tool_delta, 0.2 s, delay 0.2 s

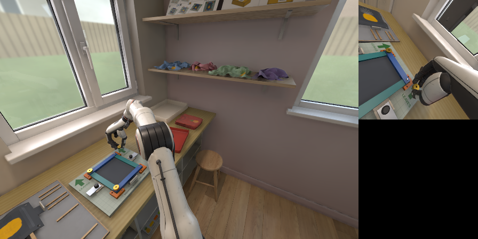R -381 573 684, 0 100 -1, -100 0 4, 16, tips 21 47 176, 34 84 178, 9 85 177, -15 61 80, -31 59 73. Base. Camera 1452, 0 49 87, 100 0 0

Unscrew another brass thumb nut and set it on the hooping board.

R482491529500499525485t502515496i498491497m500494498r500500500l501499501 B500500500
